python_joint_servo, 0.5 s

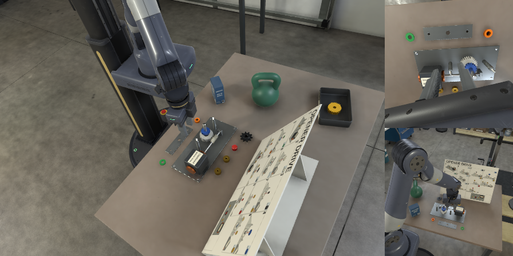R joints 40 33 100 0 47 -47, 365 -257 855, 0 -1 -100, -13 99 -1, 36. Torso joints 451. Base. Camera 754 -677 1541, -42 48 -77, 86 48 -17
arm.servo_j([0.699, 0.570, 1.749, -0.005, 0.816, -0.822])
arm.gripper.move(0.036)
torso.move(0.451)
base.move(0.000, 0.000, 0.000)

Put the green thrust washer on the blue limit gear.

arm.servo_j([0.920, 0.677, 1.690, -0.010, 0.772, -1.382])
